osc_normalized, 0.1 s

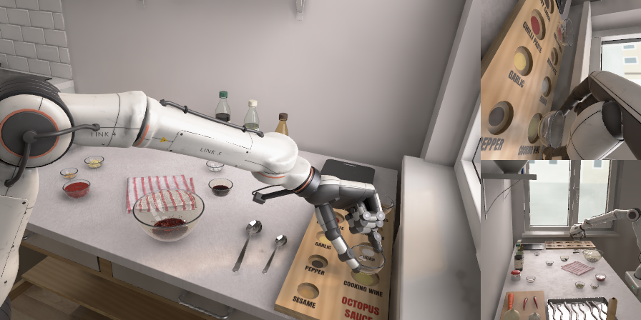R 576 -503 73, -24 -66 -71, 94 -34 0, 44, tips 22 22 177, 21 110 178, 9 64 89, -14 61 79, -31 60 72. Base. Camera -87 -526 568, 81 40 -44, 46 -88 5

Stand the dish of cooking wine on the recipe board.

[0.000, 0.000, 0.000, 0.000, 0.000, 0.000, 0.58, 0.000, 0.000, 0.000, 0.000, 0.000, 0.000, 0.000, 0.000, 0.000, 0.000, 0.000, 0.000, 0.000, 0.000, 0.000, 0.000, 0.000, 0.000]
